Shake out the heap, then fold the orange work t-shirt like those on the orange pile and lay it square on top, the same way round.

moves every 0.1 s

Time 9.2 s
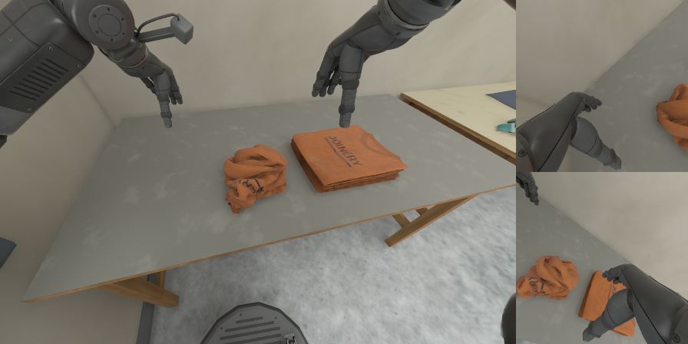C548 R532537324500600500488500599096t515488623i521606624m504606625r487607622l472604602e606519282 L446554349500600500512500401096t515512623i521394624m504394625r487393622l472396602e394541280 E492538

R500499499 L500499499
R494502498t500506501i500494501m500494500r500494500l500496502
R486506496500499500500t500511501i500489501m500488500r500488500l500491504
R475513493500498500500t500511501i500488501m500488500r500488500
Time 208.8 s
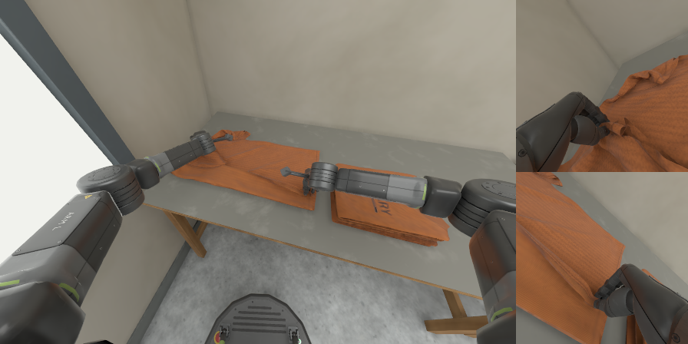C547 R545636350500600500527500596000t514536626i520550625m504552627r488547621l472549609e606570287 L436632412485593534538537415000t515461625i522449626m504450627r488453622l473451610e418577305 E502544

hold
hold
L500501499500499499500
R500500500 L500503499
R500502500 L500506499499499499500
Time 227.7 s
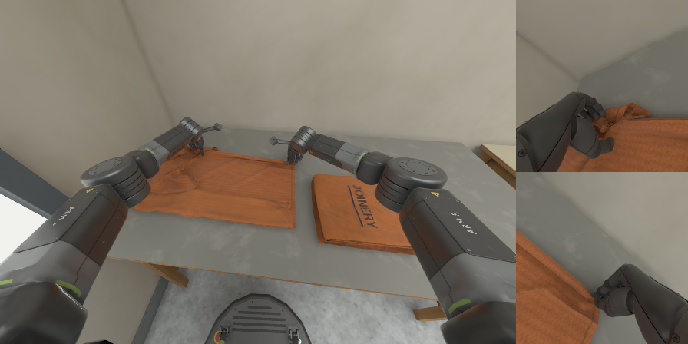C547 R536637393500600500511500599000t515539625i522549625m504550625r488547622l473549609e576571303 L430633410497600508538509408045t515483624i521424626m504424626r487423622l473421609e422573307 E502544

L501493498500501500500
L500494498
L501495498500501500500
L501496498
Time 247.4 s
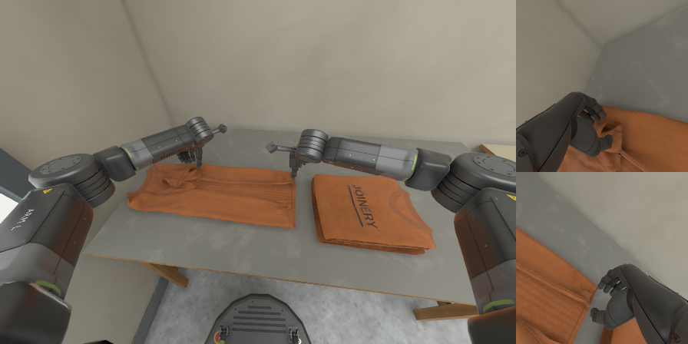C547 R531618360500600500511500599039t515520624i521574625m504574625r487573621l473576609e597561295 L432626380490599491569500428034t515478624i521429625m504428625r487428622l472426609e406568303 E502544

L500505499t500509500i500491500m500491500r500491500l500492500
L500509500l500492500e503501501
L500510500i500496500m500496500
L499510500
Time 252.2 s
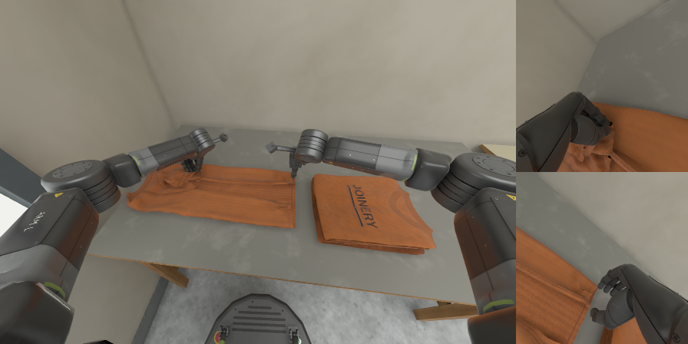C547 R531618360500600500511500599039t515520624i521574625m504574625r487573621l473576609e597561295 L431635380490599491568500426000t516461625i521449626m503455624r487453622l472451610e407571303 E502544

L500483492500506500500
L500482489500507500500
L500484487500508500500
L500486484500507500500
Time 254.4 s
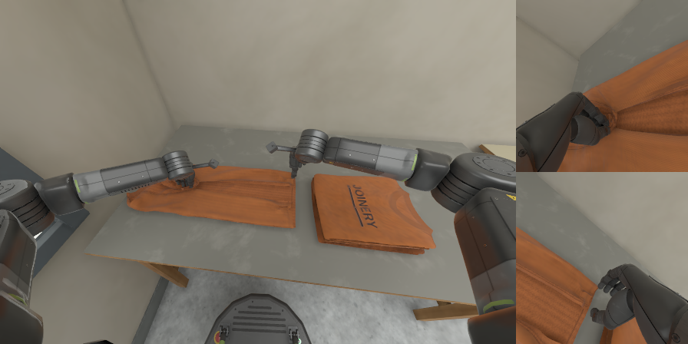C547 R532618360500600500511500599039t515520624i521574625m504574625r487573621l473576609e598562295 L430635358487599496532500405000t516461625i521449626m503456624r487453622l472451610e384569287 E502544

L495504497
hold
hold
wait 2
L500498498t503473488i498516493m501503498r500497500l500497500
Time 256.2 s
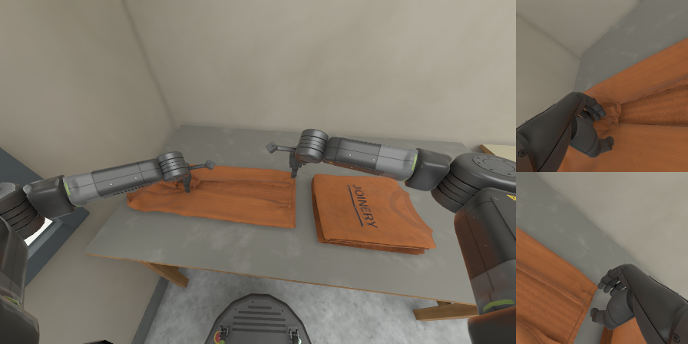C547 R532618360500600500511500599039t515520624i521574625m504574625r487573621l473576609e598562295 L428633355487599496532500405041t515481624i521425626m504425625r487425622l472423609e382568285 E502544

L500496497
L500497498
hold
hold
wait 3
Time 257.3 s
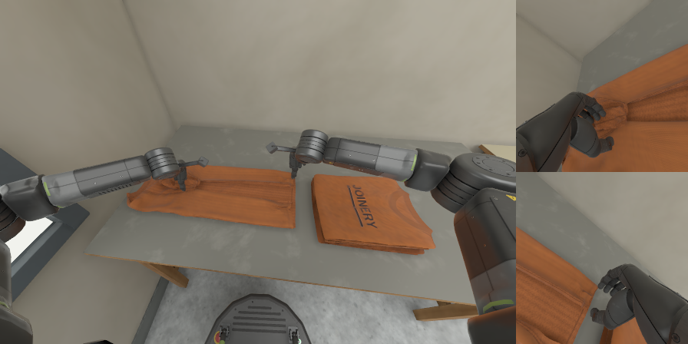C547 R532618360500600500511500599039t515520624i521574625m504574625r487573621l473576609e597562295 L426627354491600498527500404041t515481624i521426626m504425625r487425622l472423609e378565281 E502544

L477474494501509495500
L472479496501511495500
L468485498501511495500
L468489499501510495500
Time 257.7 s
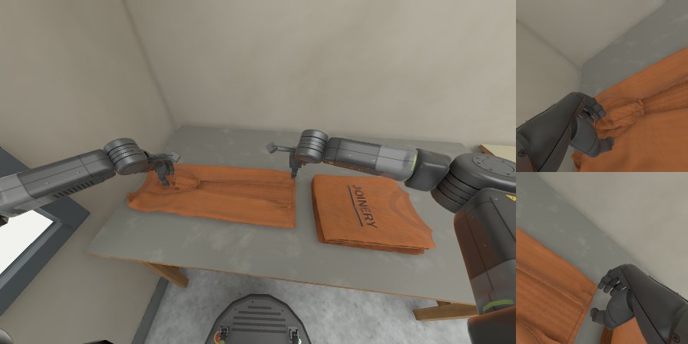C547 R532618360500600500511500599039t515520624i521574625m504574625r487573621l473576609e598562296 L414619353497600499513500401041t515481624i521426626m504425625r487425622l472423609e370560269 E502544

L473494499501508497500
L480496499501506498500
L490497500
L497498500
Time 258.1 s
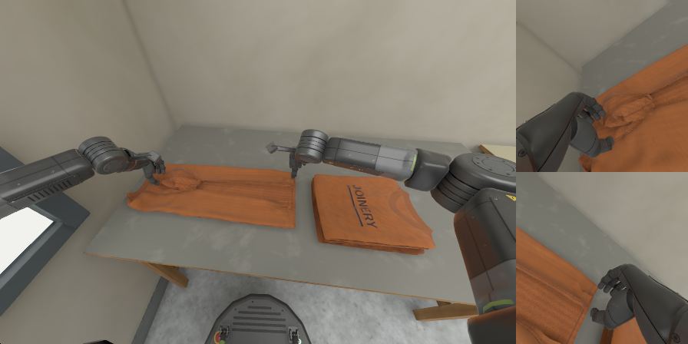C547 R532618360500600500511500599039t515520624i521574625m504574625r487573621l473576609e598562296 L407618353500600500506500400041t515481624i521426626m504425625r487425622l472423609e367559262 E502544

hold
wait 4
L501499498
hold
hold
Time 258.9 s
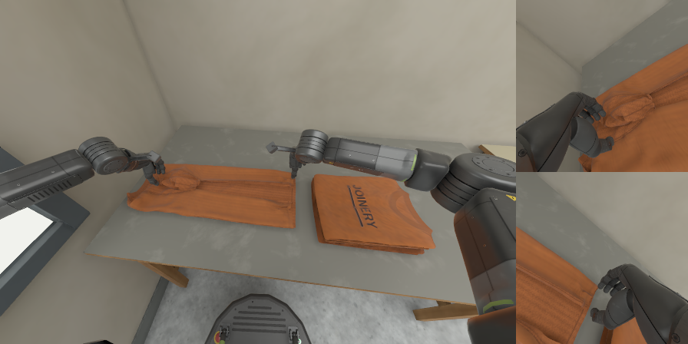C547 R532618360500600500511500599039t515520624i521574625m504574625r487573621l473576609e598562296 L407618353500600500506500400041t515481624i521426626m504425625r487425622l472423609e366559262 E502544

hold
L502503501500499501500t500498500i500502500m500501500r500502500l500502500
L503507503499498503500t500492499i500505499m500502499
L504513505499497505500t500497500i500502500m500501500
L504516507500497506500t500492499i500504499m500503500
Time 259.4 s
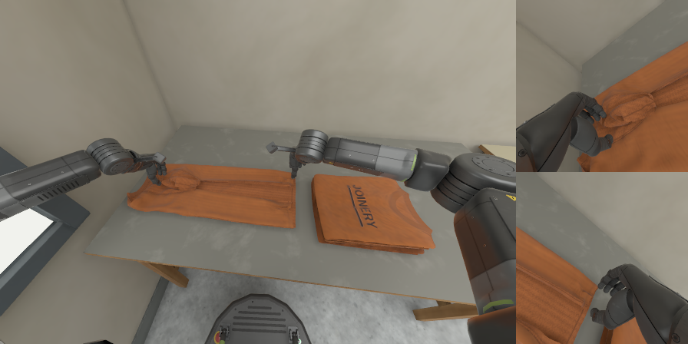C547 R532618360500600500511500599039t515520624i521574625m504574625r487573621l473576609e598562296 L408621354497600499509500400033t515476624i521429625m504427625r487427622l472425609e368560265 E502544

L504519508500496506500t500503500i500499500m500501500e509505518
L504518508500496506500
L503514507499497506500
L502511504499498504500
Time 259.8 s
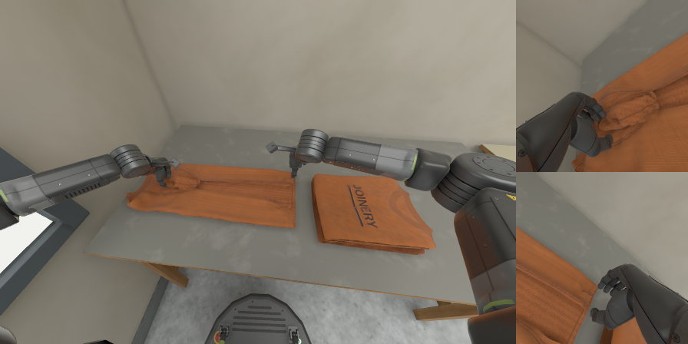C547 R532618360500600500511500599039t515520624i521574625m504574625r487573621l473576609e598562295 L409629357488599498514500401035t515478624i521428625m504428625r487427622l472425609e372562271 E502544

L501505501500499502500
L501501499
hold
hold
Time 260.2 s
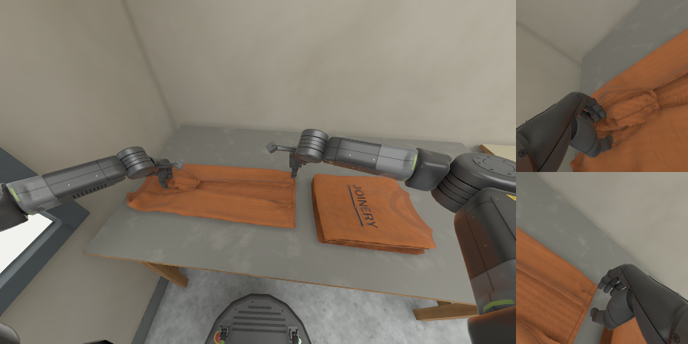C547 R532618360500600500511500599039t515520624i521574625m504574625r487573621l473576609e598561295 L409630358487599498515500401036t515479624i521428625m504428625r487427622l472425609e372563273 E502544

L501501500
L500503500500500499500
L500505500
L499507500501500498500
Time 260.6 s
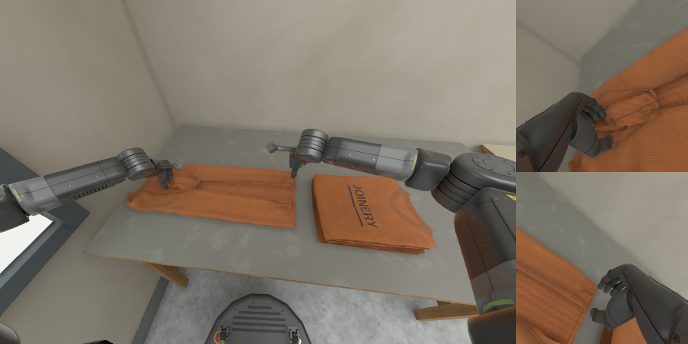C547 R532618360500600500511500599039t515520624i521574625m504574625r487573621l473576609e598562295 L408632358488599498515500401036t515479624i521428625m504428625r487427622l472425609e372564273 E502544

L500508500501500498500
L499508499501500498500
L500506500500500498500
L500505499500499498500
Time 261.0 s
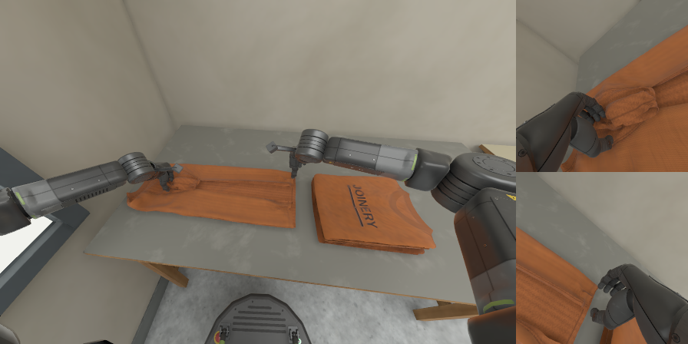C547 R532618360500600500511500599039t515520624i521574625m504574625r487573621l473576609e598562295 L408636359491600498515500401036t515479624i521428625m504428625r487427622l472425609e372565272 E502544

hold
hold
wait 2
Lt500498500i500502500m500502500r500503500l500502500
Lt500496500i500504500m500504500r500506500l500505500
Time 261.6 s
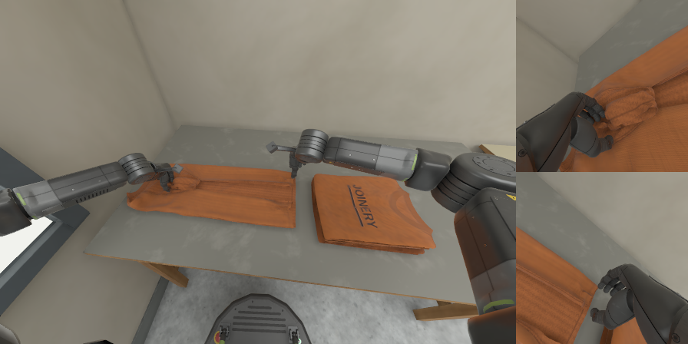C547 R532618360500600500511500599039t515520624i521574625m504574625r487573621l473576609e598562295 L408636358492600499515500401034t515478624i521429625m504429625r487429622l472426609e372565272 E502544

hold
Lt500497500i500504500m500504500r500506500l500505500
Lt500497500i500504500m500504500r500506500l500505500
Li500504500m500504500r500506500l500505500
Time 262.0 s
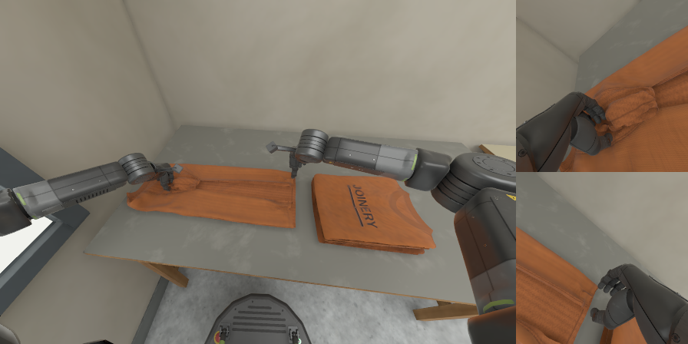C547 R532618360500600500511500599039t515520624i521574625m504574625r487573621l473576609e598562295 L408636358492600499515500401025t515474624i521434625m504434625r487436622l472432609e372565272 E502544

Lt500497500i500504500m500504500r500506500l500505500
Lt500497500i500504500m500504500r500506500l500506500
Lt500497500i500504500m500504500r500506500l500506500
Lt500497500i500504500m500504500r500506500l500506500
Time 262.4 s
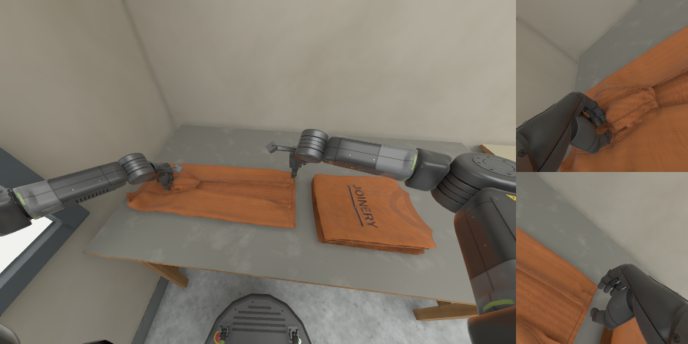C547 R532618360500600500511500599039t515520624i521574625m504574625r487573621l473576609e598562295 L408636358492600499515500401017t515471624i521439625m504439625r487444622l472439609e372565272 E502544

Lt500496500i500504500m500504500r500506500l501506500
Li500504500m500504500r500506500l501506500
Lt500496500i500505500m500504500r500506499l500506500
Lt500496500i500505500m500504500r500505499l500506500
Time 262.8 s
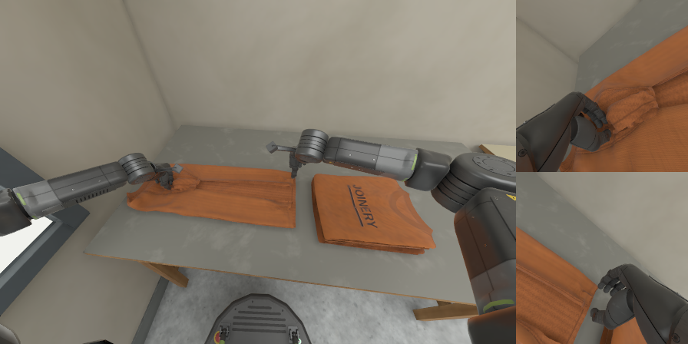C547 R532618360500600500511500599039t515520624i521574625m504574625r487573621l473576609e598562295 L408636358492600499515500401008t516467624i521444625m504444625r487451622l472447610e372565272 E502544

Lt500496500i500505500m500504500l500505500
Lt499496500i500505500m500504500
Lt499496500i500505499m500504500
Lt500496500i500506499m500504500
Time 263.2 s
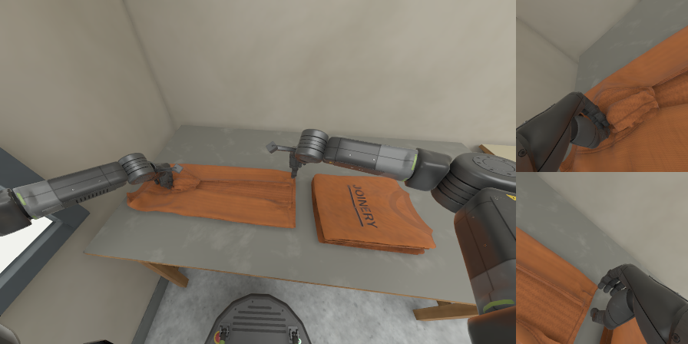C547 R532618360500600500511500599039t515520624i521574625m504574625r487573621l473576609e598562295 L408636358492600499515500401000t515462624i521450625m504448625r487453621l472451610e372565272 E502544

Lt500496500m500505500
Lt500495500m500505500
Lt500495500
Lt500494500
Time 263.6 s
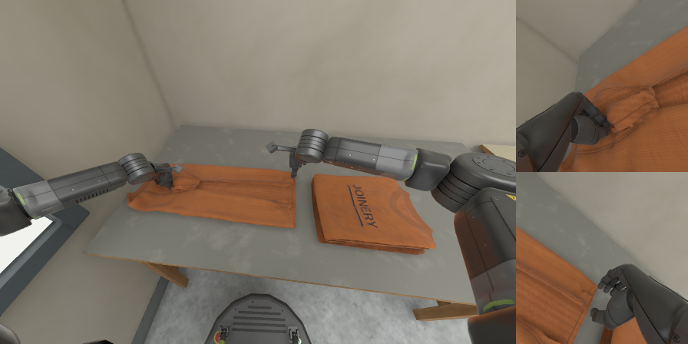C547 R532618360500600500511500599039t515520624i521574625m504574625r487573621l473576609e598562295 L408636358492600499515500401000t514461625i521451625m504453626r487453621l472451610e372565272 E502544

Lt500493499
Lt501492499
Lt502486495i499507497m500504498
Lt503476489i499513494m500507496
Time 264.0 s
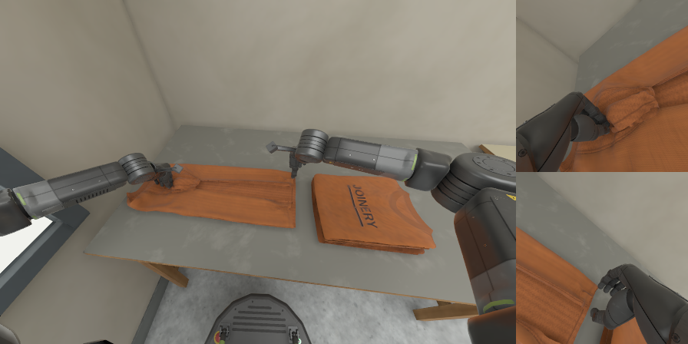C547 R532618360500600500511500599039t515520624i521574625m504574625r487573621l473576609e598562295 L408636358492600499515500401000t515458625i521450626m504453626r487453621l472451610e372565272 E502544

Lt504468484i498518492m501509495
hold
Lt504474486
hold
hold
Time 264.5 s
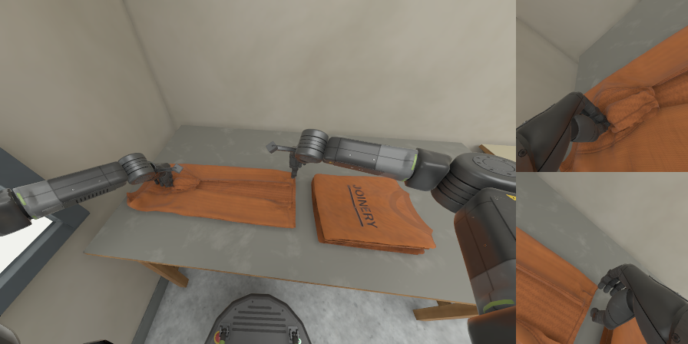C547 R532618360500600500511500599039t515520624i521574625m504574625r487573621l473576609e598562295 L408636358492600499515500401000t514453623i522450626m505454625r487453621l472451610e372565272 E502544

L500496499500502500500
L500494498500503501500
L499490497500505501500
L498489495500506501500
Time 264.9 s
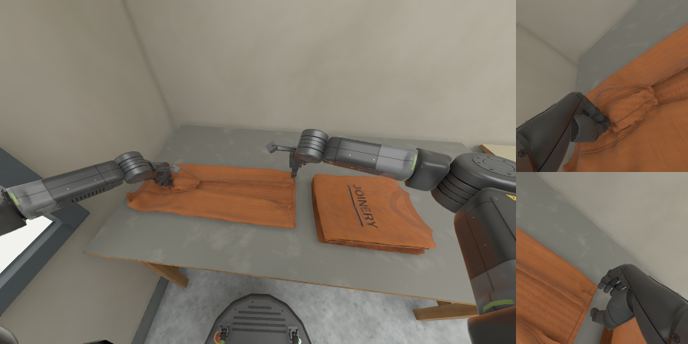C547 R532618360500600500511500599039t515520624i521574625m504574625r487573621l473576609e598562295 L407634358491600499510500401000t514453623i522450626m505454625r487453621l472451610e372564271 E502544

L497489494500508501500
L497491493500509501500
L497495493500510501500
L496497493501510501500t501504501i499500500m499496500r500496500l500497500
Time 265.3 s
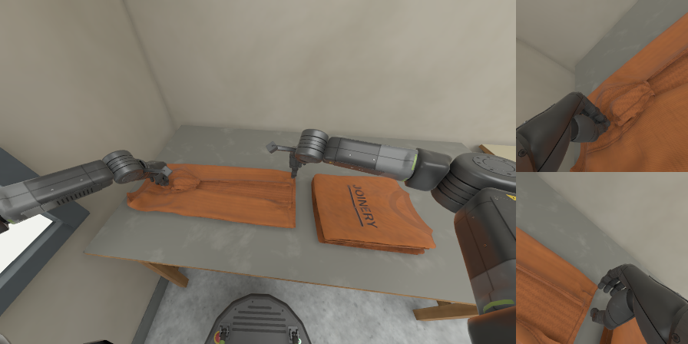C547 R532618360500600500511500599039t515520624i521574625m504574625r487573621l473576609e598562295 L406632356489599500497500400000t514453623i522450626m505454625r487453621l472451610e369562267 E502544

L496499493500511501500
L496499492500511502500l500497500
L496499492500510502500t502490497i499508497m500501499
L497499491500510501500t501490497m500501499
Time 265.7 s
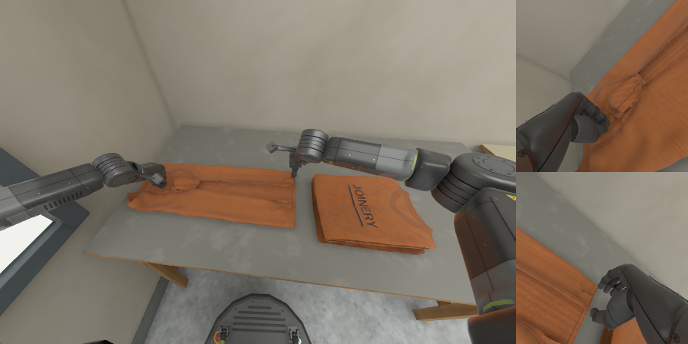C547 R532618360500600500511500599039t515520624i521574625m504574625r487573621l473576609e598562295 L404632353487599502483500402000t515454623i522448626m504451625r487449621l472447609e367561263 E502544

L497498492500508501500t501497499i499504498m499499500
L498498494501506501500t500502500i499502499m499498501
Lt500503500
L500499498500501500500t500501499i500503499
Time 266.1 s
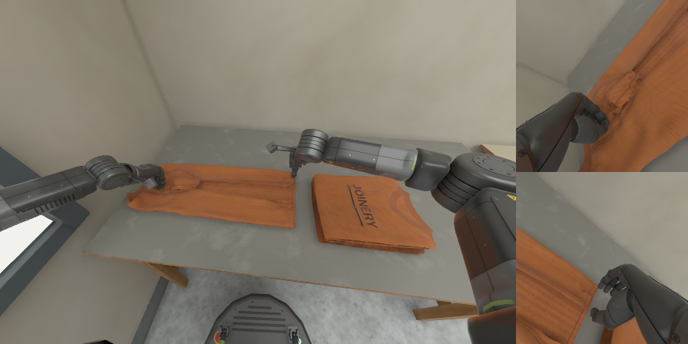C547 R532618360500600500511500599039t515520624i521574625m504574625r487573621l473576609e598562296 L403632351486599504475501403000t514455623i522447626m503451625r487449621l472447609e366561260 E502544

L501499499
hold
hold
L503497499502499499500t500503501i500501500m499496501r500498501l499497500
L505496499504497499500t500514502i501489502m499488502r499487502l498489501
